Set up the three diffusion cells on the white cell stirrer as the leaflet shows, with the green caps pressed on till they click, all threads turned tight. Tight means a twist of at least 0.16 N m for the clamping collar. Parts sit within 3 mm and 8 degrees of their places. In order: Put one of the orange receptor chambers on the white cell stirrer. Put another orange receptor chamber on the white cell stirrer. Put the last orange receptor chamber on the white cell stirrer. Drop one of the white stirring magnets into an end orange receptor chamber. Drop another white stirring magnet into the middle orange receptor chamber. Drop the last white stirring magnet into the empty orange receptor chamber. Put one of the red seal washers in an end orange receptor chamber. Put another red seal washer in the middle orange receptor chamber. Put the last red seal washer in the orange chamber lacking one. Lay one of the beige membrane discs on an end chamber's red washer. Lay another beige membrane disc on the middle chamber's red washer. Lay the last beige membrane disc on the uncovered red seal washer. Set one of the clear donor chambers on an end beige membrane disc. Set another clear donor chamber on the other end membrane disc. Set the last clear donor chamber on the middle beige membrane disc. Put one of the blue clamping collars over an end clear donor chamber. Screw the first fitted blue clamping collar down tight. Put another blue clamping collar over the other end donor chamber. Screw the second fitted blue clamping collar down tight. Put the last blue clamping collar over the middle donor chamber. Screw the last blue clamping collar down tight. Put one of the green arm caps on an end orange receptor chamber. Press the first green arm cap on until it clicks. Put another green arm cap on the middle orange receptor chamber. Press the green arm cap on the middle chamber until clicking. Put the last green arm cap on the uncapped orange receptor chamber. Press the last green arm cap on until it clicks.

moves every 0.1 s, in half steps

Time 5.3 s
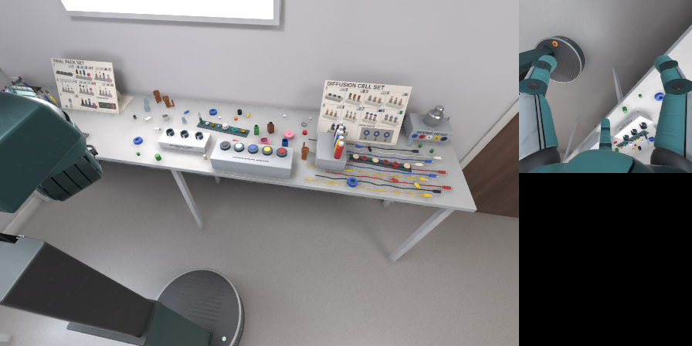C552 R285681409500600500517500599148t500416653i573542653m427542653e335620381

hold
R493504507505500507500t500506500i495497500m505497500
R481512517514500518500t500512500i490494500m510494500
R478514523520502529500t500511500i490494500m510494500
R481510519525502534500t500508500i491495500m509495500
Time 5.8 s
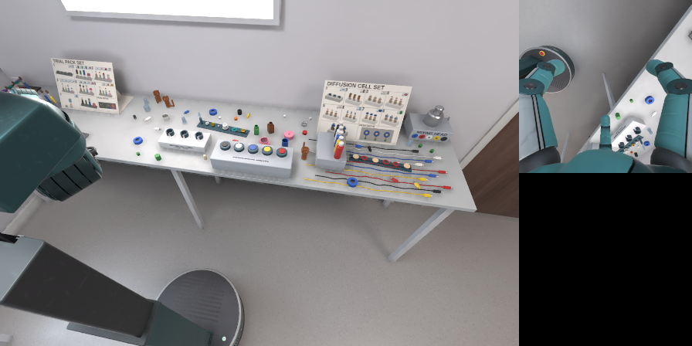C552 R281683413486598510518492598127t500428653i562536653m438536653e338630379

R490502513529500537500t500506500i491495500m509495500
R500490502529500537500t500505500i491495500m509495500
R509480491529500539500t500506500i491495500m509495500
R518474486533496537500t500507500i491495500m509495500
R526468486541490536500t500508500i490494500m510494500
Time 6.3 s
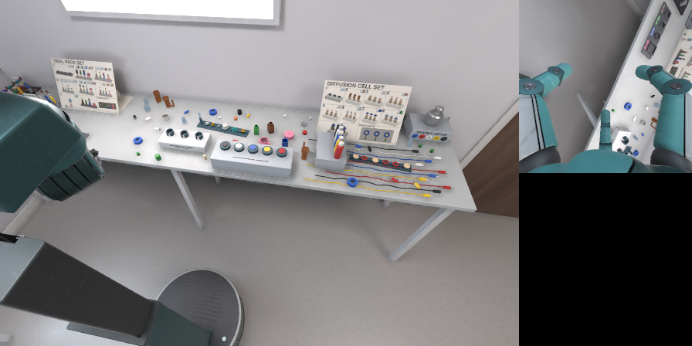C552 R281679413455582535522472593099t500438653i549528653m451528653e351656369

R528466490548480531500t500508500i490494500m510494500
R520476503552470520500t500508500i490494500m510494500
R510486514555464510500t500508500i490494500m510494500
R504494517554462502500t500508500i489494500m511494500
R504500515553460496500t500510500i495497500m505497500
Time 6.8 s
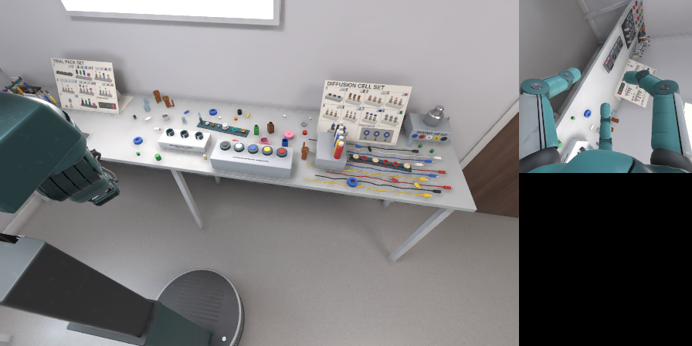C552 R285674415433555550502434575067t500451653i533519653m467519653e361667360

R507502509552458491500t500512500i495497500m505497500
R512504504550456487500t500512500
R514506498551456485500t500505499i492495498m508495498
R517512492547456483500t500502500i499500500m501500500
R518516488545454480500t500502500i501501500m499501500
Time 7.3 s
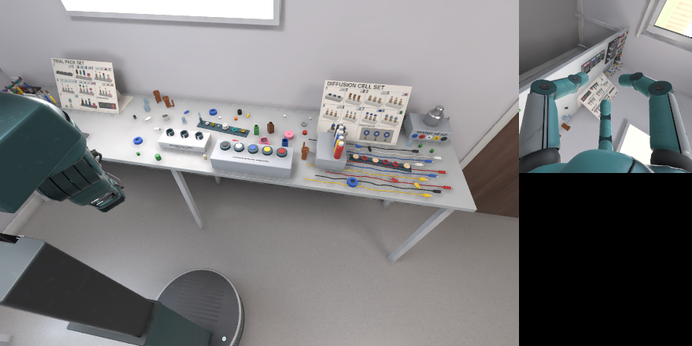C552 R288676414420543542470411535051t500463653i528516652m472516652e365671356

R520520485544454476500
R527524484542454474500
R531528480539452471500
R537532481537452469500
R541536480535452467500
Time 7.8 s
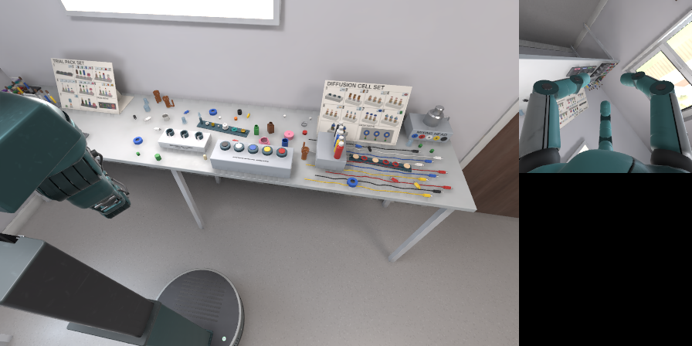C552 R296683410418552524444419484053t500465653i530517653m470517653e370674352

R547538481533454464500
R554540480530454460500
R557540482528454458500
R563540483524454457500
R571538484523454455500
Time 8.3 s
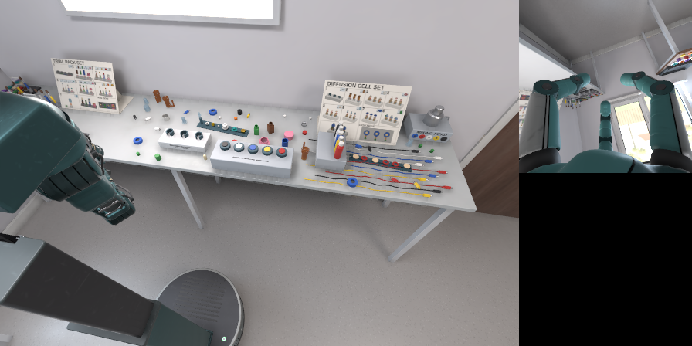C552 R311694404434575509436450441053t500465653i530517653m470517653e374677348

R579538483519456452500
R583534486517456452500
R587530486513458449500
R589524489511460449500
R589520489507462451500
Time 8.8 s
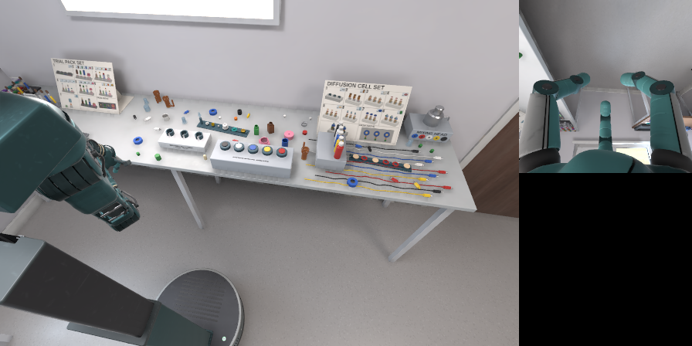C552 R334702401471596501450486415053t500465653i530517653m470517653e378679343

R582514492505466454500
R572508494504472460500
R557502496503478468500
R541500496501484476500
R523500497
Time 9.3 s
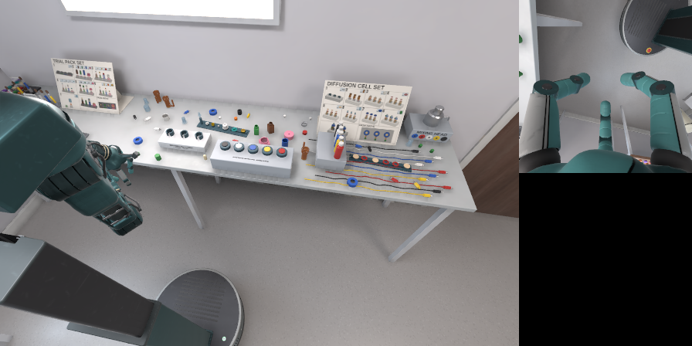C552 R350704399499600500466500406053t500465653i530517653m470517653e381681340

hold
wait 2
B500500501
B501500506
B503500515
B506500525
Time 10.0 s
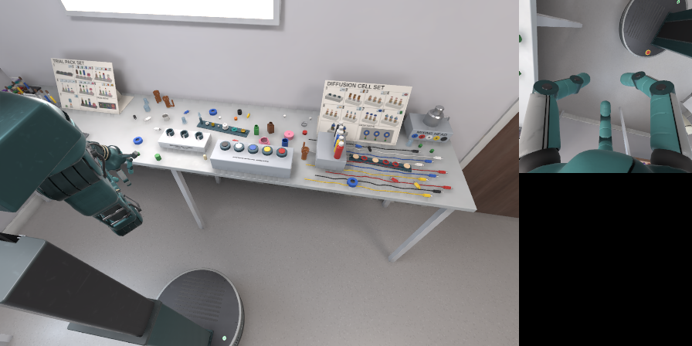C552 R349704399500600500468500405053t500465653i530517653m470517653e381681340

R498502502 B508500533
R498502502 B509500541
B511500549
B513501557
B514501564
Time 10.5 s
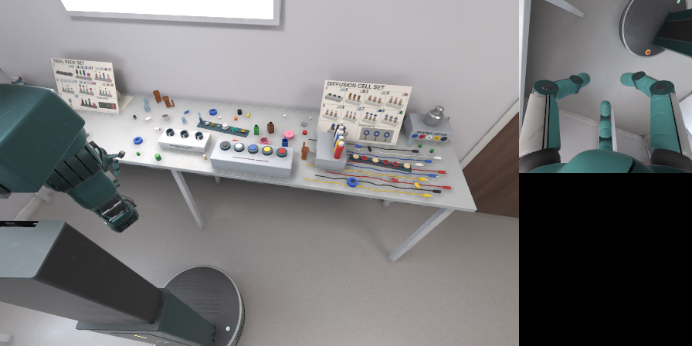C552 R335704396499600500483500401053t500465653i530517653m470517653e376681343

R498500499 B515501569
B517501573
B518501578
B519501582
B519502584
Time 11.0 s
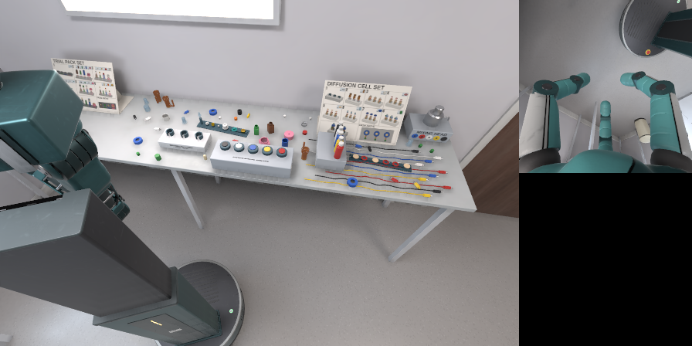C552 R313704387499600500510500400053t500465653i530517653m470517653e366681346

B519502587
B519502588
B519502586
B520502584
B519502582
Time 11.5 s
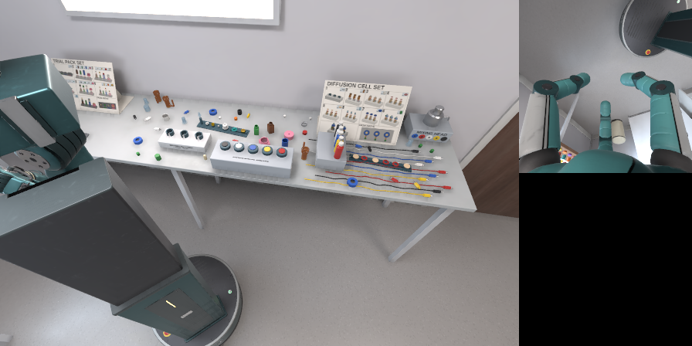C552 R292704368500600500540500408053t500465653i530517653m470517653e355681346

B518502580
B517502576
B516501571
B515501565
B513501559
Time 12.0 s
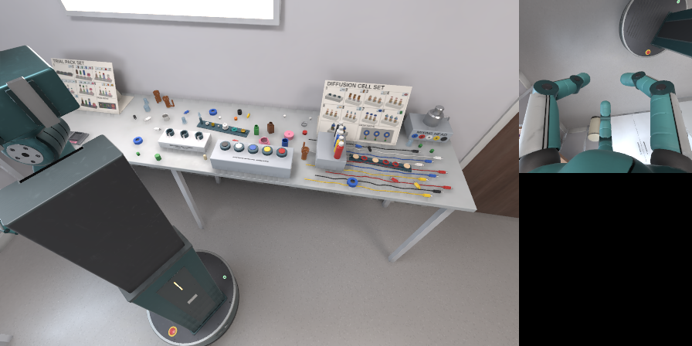C552 R278704348500600500563500422053t500465653i530517653m470517653e345681344

B512501552
B510501545
R501500502 B508501537
B506501529
B504501520
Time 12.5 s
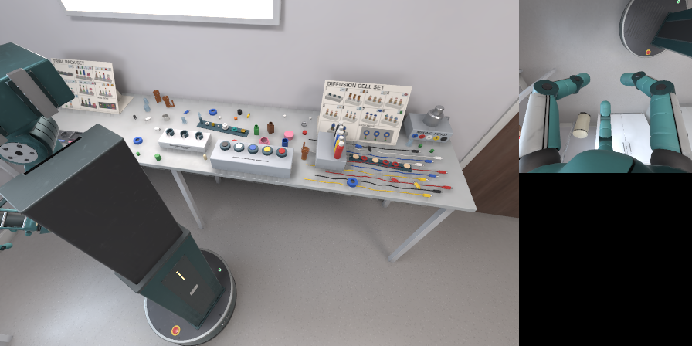C552 R273704336500600500574500433053t500465653i530517653m470517653e340681341

B503501511
R500498502 B502501503
B506501497
B513500493
B521500488
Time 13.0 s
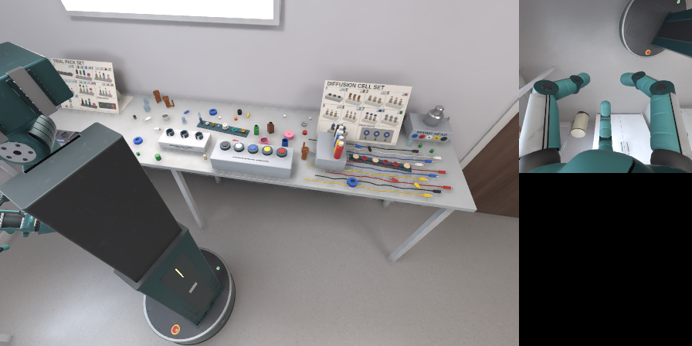C552 R271703335499600500575500434053t500465653i530517653m470517653e337681342

B528500483
B535500479
B542499475
B548499471
B554498469
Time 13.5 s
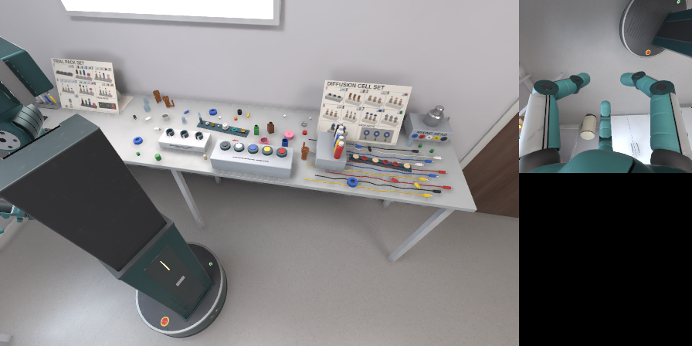C552 R255704352499600500571500429053t500465653i530517653m470517653e322681355

B558498468
B562498466
B567497465
B571497462
B573497463
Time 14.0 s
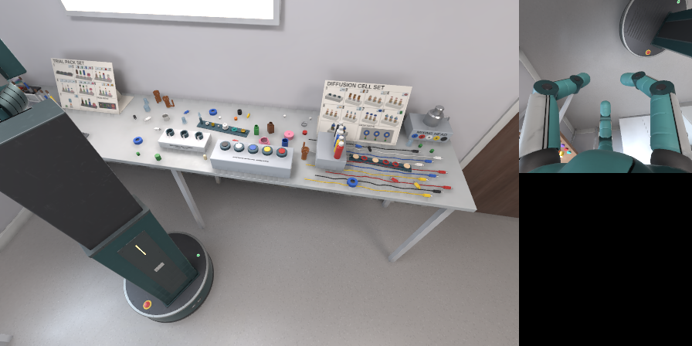C552 R230704385500600500562500421053t500465653i530517653m470517653e297681379

B574497463
R501500502 B576496462
B576496463
B577497465
B575497466
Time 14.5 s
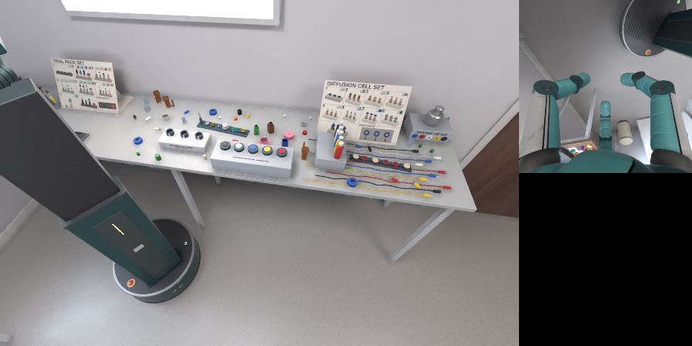C552 R206704427500600500551500414053t500465653i530517653m470517653e271681412

B574497465
B571497466
B568497469
B564497470
B560498472
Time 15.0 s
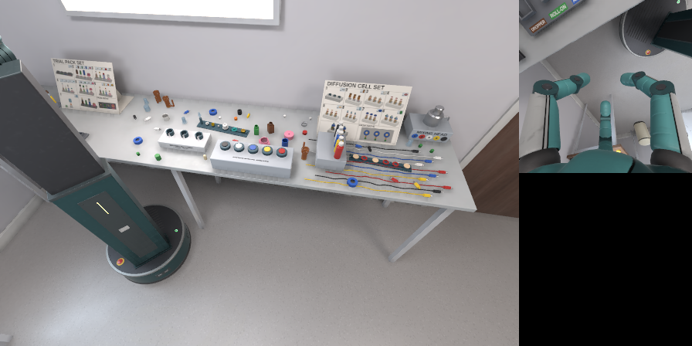C552 R188704468500600500539500408053t500465653i530517653m470517653e252681445

B554498476
B549498477
B543498480
B537499484
B531499488
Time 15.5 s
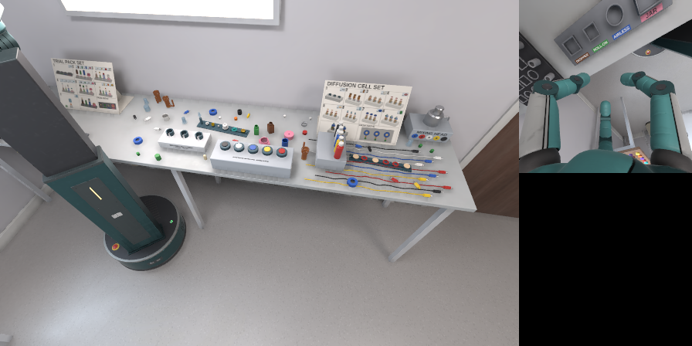C552 R180704497500600500532500405053t500465653i530517653m470517653e241681469

B523499490
B516499493
B508499496
hold
hold
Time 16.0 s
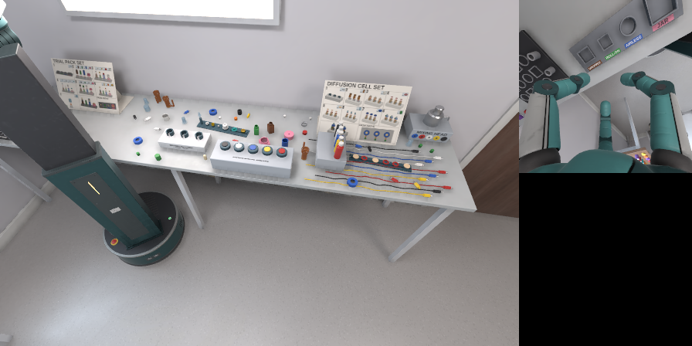C552 R177704506500600500530500405053t500465653i530517653m470517653e238681476

hold
hold
hold
hold
R500500500
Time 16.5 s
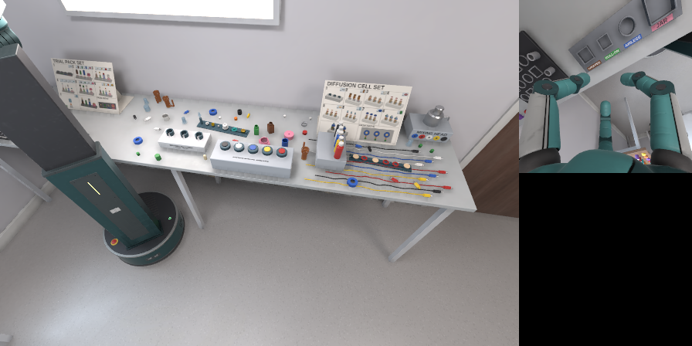C552 R178704506499600500530500404053t500465653i530517653m470517653e238681476

hold
hold
R524502516500508500500 B500500500
R549504533500516500500
R575506547501524499500
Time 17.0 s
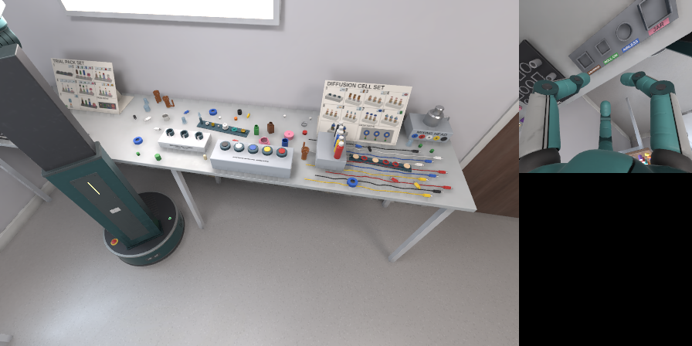C552 R182704508499600500524500403053t500465653i530517653m470517653e241681476

R588506554503530500500
R595506558503536500500
R595506558503538500500
R593508557501538499500
R590508557501540499500
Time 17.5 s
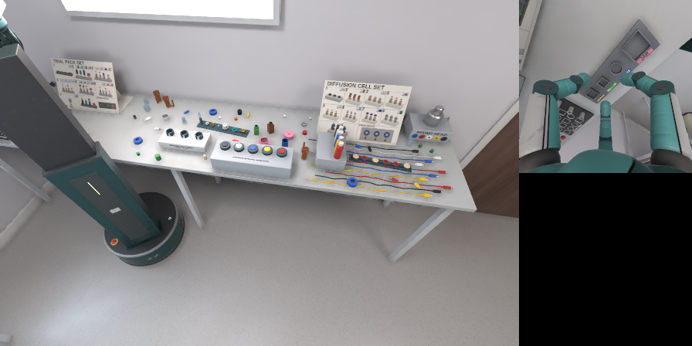C552 R203706521499600501497501400053t500465653i530517653m470517653e253683475

R589508555501540499500
R589506555503540500500
R589506555503540500500
R586506555504540499500
R586506555503540497500
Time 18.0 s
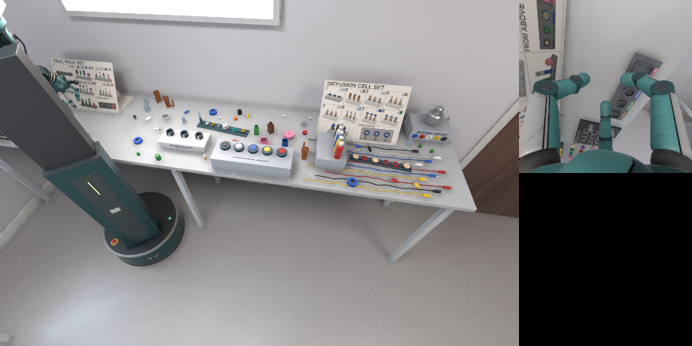C552 R229708537499600503459502409053t500465653i530517653m470517653e257683474

R589506558503540500500
R593508560503540500500
R596508562503538500500
R599506562503536500500
R599506562503534500500
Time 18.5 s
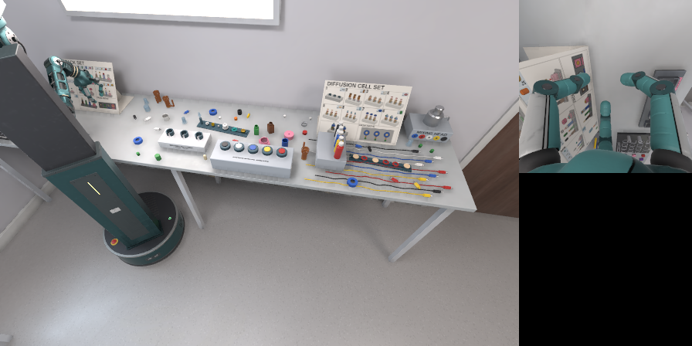C552 R253709552499600504430503428053t500465653i530517653m470517653e256683480

R597508564503532497500
R597506564503530497500
R597506564504528499500
R597506564503526500500
R597506564503522500500
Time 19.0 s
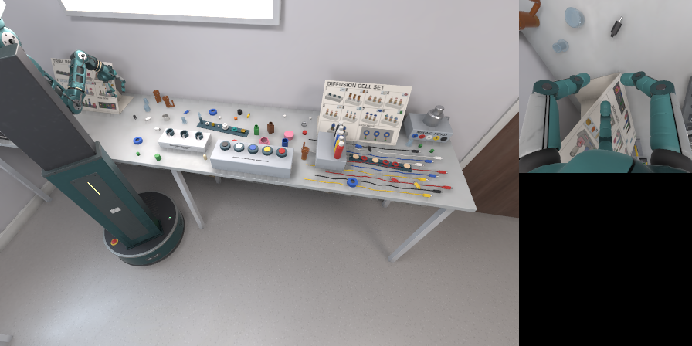C552 R279711568500600506414503449053t500465653i530517653m470517653e260680495

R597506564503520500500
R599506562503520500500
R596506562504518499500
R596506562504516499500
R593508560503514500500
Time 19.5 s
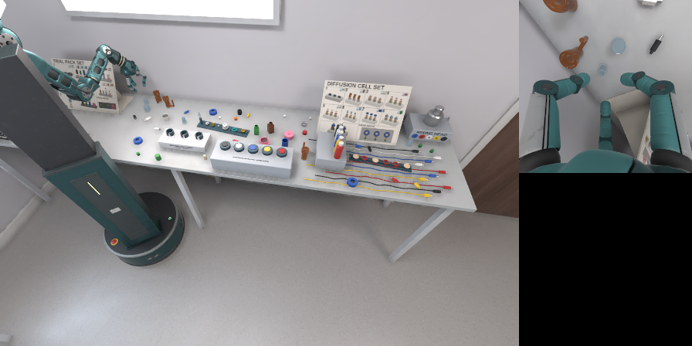C552 R304713583501600507406503465053t500465653i530517653m470517653e270673511

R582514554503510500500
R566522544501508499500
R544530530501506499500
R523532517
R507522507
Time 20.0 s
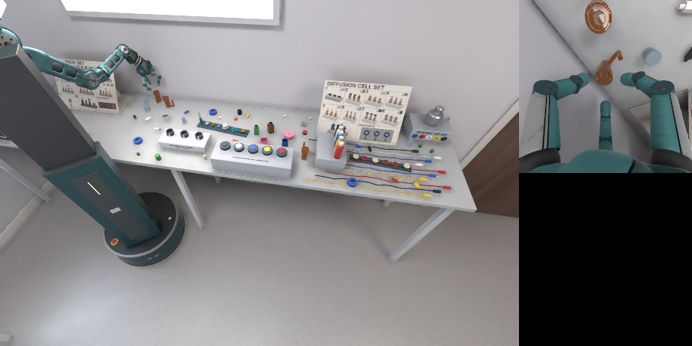C552 R320720593501600508404503472053t500465653i530517653m470517653e278664522

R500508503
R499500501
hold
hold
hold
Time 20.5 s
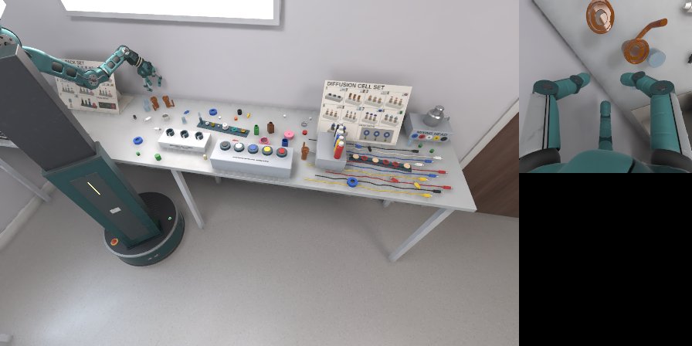C552 R320721593501600508404504471053t500465653i530517653m470517653e278664522

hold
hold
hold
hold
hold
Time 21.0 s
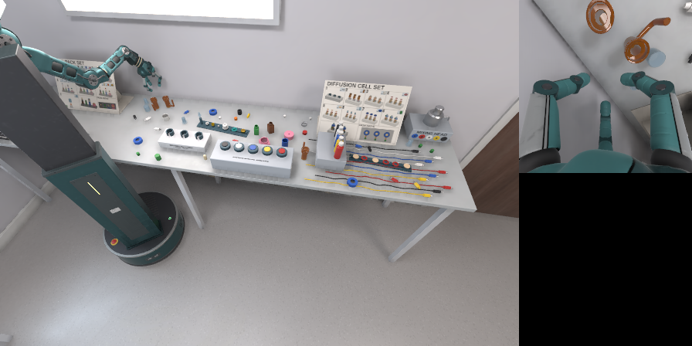C552 R320721593501600508404504471053t500465653i530517653m470517653e278664522

R500482486500504500500t500499500i502501500m498501500
R501466473500510500500
R500472472499520501500
R500490477497530503500
R500498483497536503500
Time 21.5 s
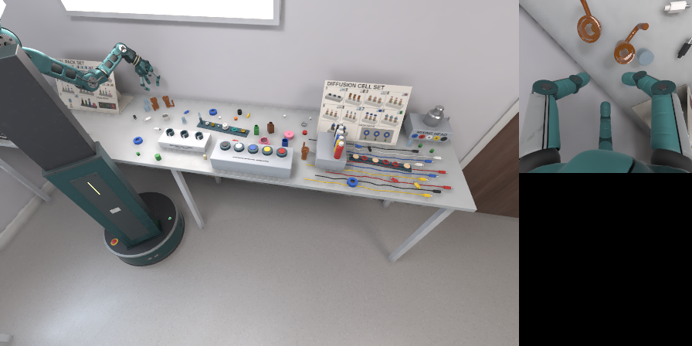C552 R320716588501600508401503484056t500464653i532518653m468518653e278666520

R500502483497538503500
R500504483496538504500
R500504483496540504500
R501504482496540501500
R499506482496538501500
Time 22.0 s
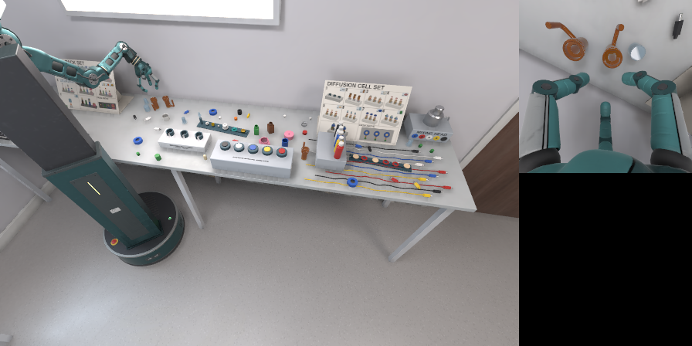C552 R320717584501600505402500519056t500464653i532518653m468518653e278663523

R499508482496538501500
R500510483496540501500
R501510484496538501500
R501512487496536501500
R501516487499532501500
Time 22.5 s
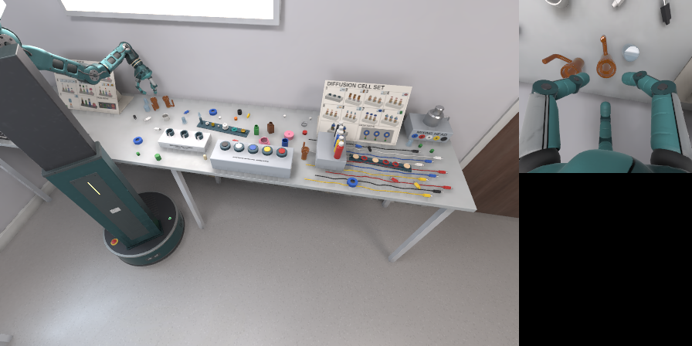C552 R320719579501600501414500551056t500464653i532518653m468518653e280660526

R500522486499528501500
R499532487499518501500
R500536492
R500526494
hold
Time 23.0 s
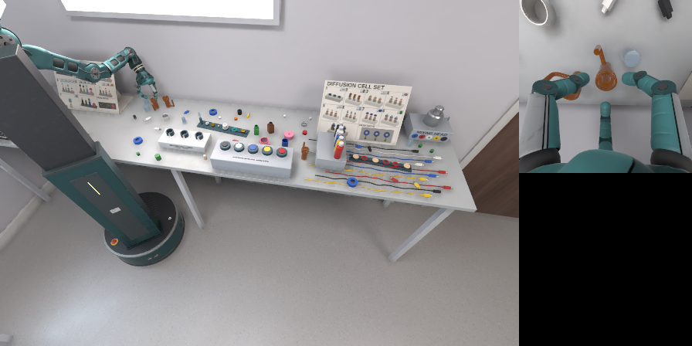C552 R320726577500600500422500562056t500464653i532518653m468518653e281658527

hold
hold
R499516499499498499500
R497532500497494500500
R497536500
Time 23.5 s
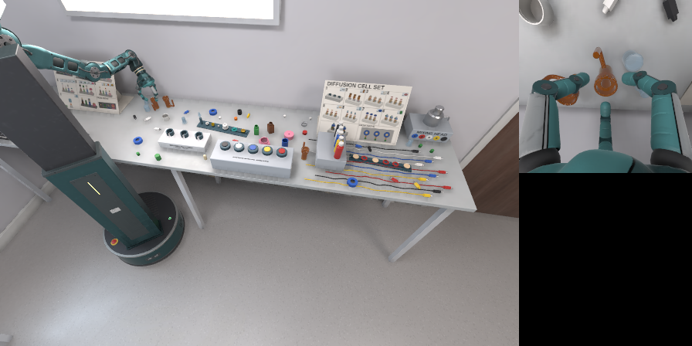C552 R320731577500600499420501560056t500464653i532518653m468518653e281658528

R500528500
R500516500
hold
hold
hold
Rt500506500i495497500m505497500
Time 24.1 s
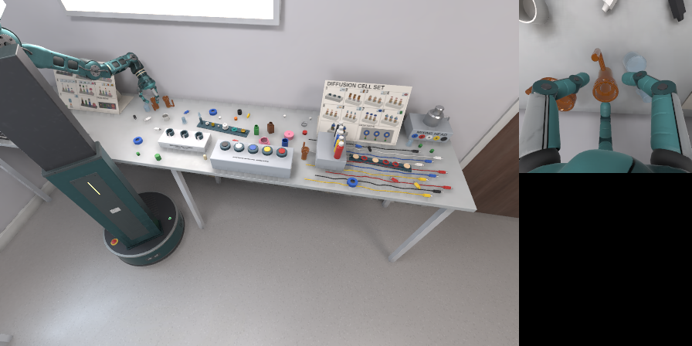C552 R320734577500600499420501560056t500464653i532518653m468518653e282656529

hold
Rt500506500i495497500m505497500
Rt500506500i495497500m505497500
Rt500506500i495497500m505497500
Rt500506500i495497500m505497500
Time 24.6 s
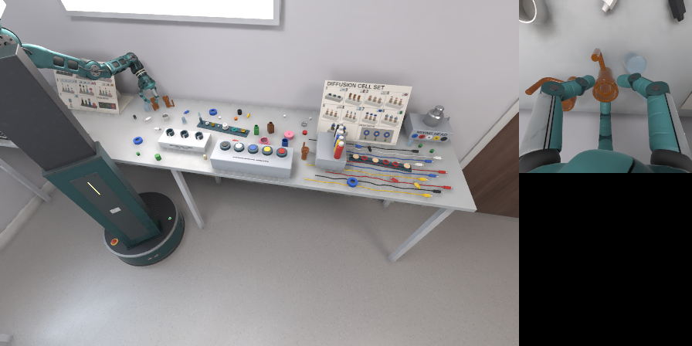C552 R320734577500600499420501560038t500474653i524514653m476514653e282656529

Rt500506500i495497500m505497500
Rt500502499i498499499m502499499
Rt500508496i489494495m511494495
R500502500t500516492i480489489m520489489
Rt500520490i475486486m525486486
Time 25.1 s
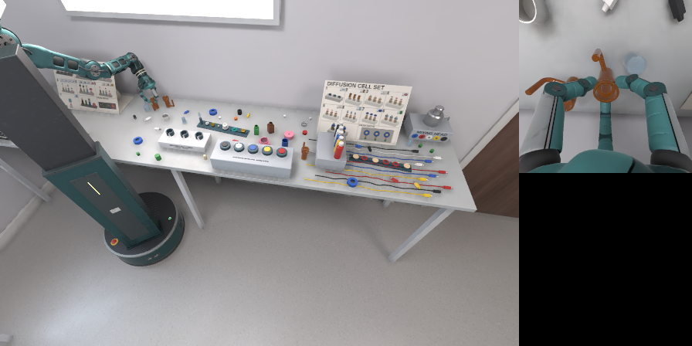C552 R320734576500600499420501560032t500477652i522512652m478513652e282656529

hold
hold
hold
R500470500
R500438500501500499500
R500410497507500496500
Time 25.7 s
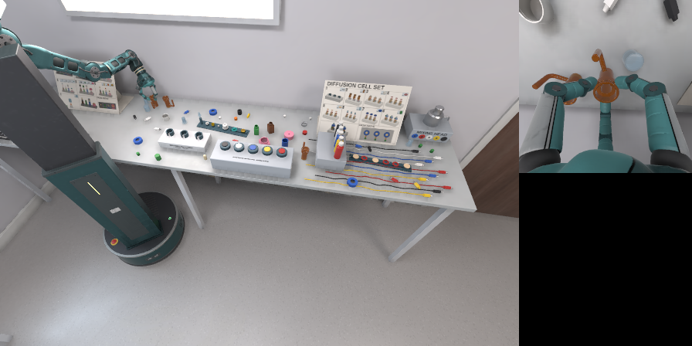C552 R320728577501600500420501560032t500477652i521512652m478512652e281659527

R500400492513500493500
R509400477520498489500
R520410458523498486500
R535436431517502486500
R550458411509506489500
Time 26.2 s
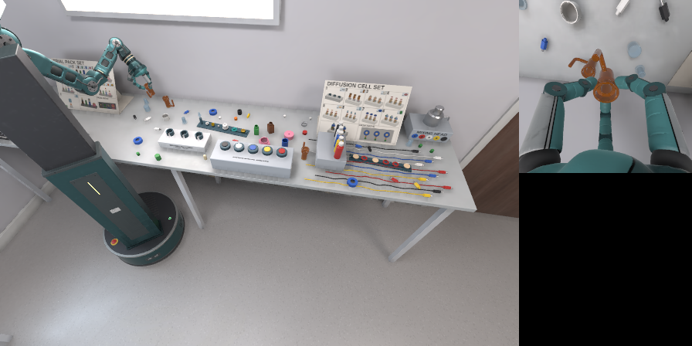C552 R324705569511598515420499560032t500477652i521512652m478512652e278669514

R557478398501508496500
R560486398497510497500
R560490398497512497500
R558488400497512497500
R557488398494514500500
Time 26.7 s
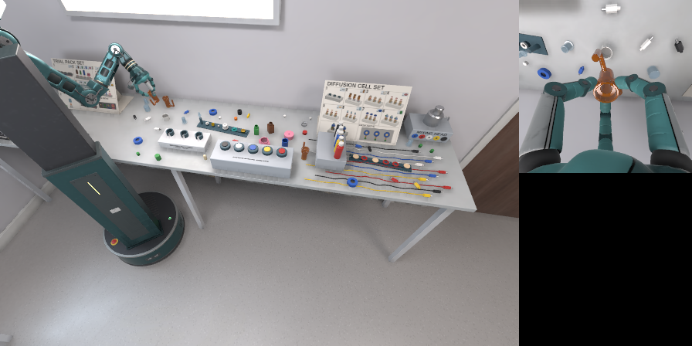C552 R339700543515598514426502567032t500477652i521512652m478512652e281675500

R558488400492514503500
R558488400492514506500
R561488400492514506500
R560488401493516507500
R558490402492514508500
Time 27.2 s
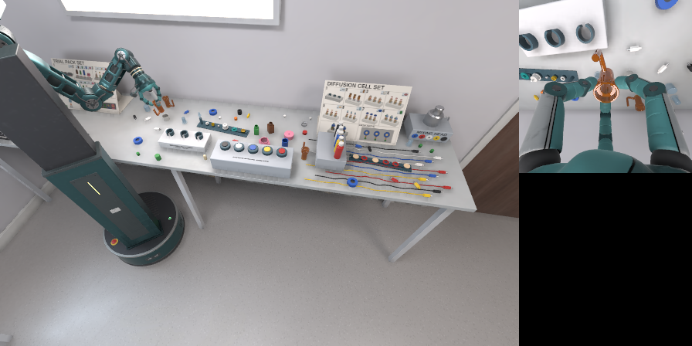C552 R354698516512599506435503576032t500477652i521512652m478512652e289674493

R550496414493512513500
R541506428493512516500
R530520451493510513500
R518530470494506508500
R507522487499504504500
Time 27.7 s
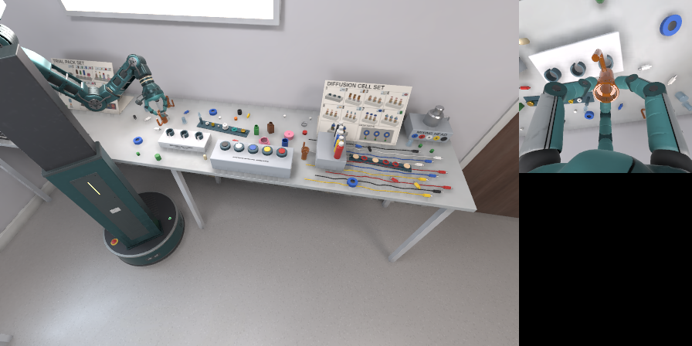C552 R364701500500600500442500581032t500477652i521512652m478512652e298671489

hold
R499500501
hold
R499502501
R499520504497500500500
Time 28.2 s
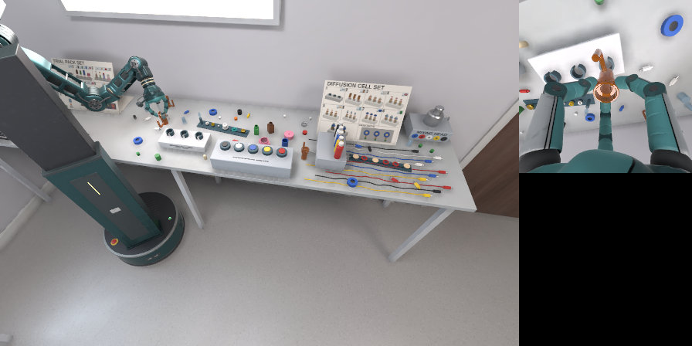C552 R364702499500600501443500582032t500477652i521512652m478512652e298671489

R499540510496498499500
R499550510
R499548507499500499500
R499540501
R500530500
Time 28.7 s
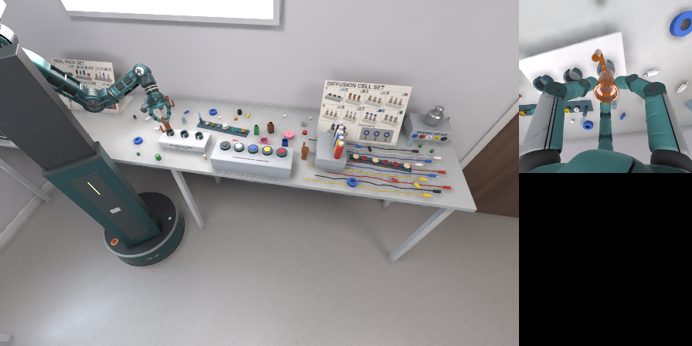C552 R363713501500600498442502582032t500477652i521512652m478512652e295673489

R501516499
hold
hold
hold
R499500501
R500506500
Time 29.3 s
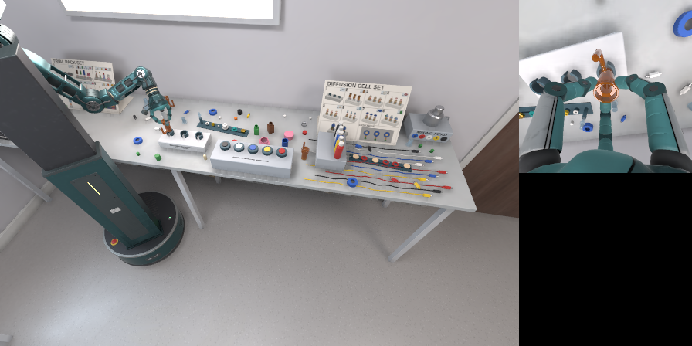C552 R363715501501600498442502582032t500477652i521512652m478512652e295673489

R500510500
R500512500
R500512500
R500512500
R499510499
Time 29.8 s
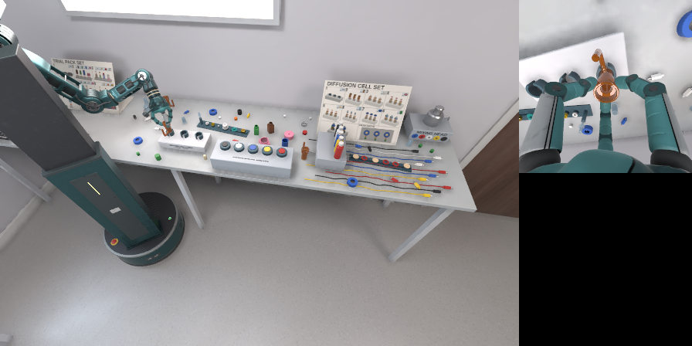C552 R364718501501600498442502582031t500477652i521512652m478512652e294673489

R497510500
R499512501
R500512500
R500512500
R500512500
